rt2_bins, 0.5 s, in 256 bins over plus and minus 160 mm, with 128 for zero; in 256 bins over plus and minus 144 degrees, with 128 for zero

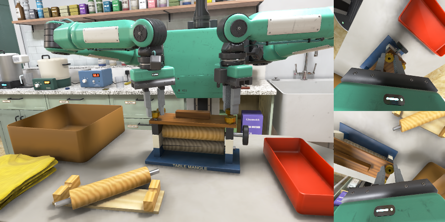R 545 -116 152, -1 0 -100, 50 -86 -1, 25. L 511 92 151, -1 0 -100, 89 46 -1, 25. Base. Camera 1138 31 334, -94 -18 -29, -17 98 -5

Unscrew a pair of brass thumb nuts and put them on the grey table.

0 128 128 131 128 128 146 206 128 129 128 128 128 168 206 128 128 128
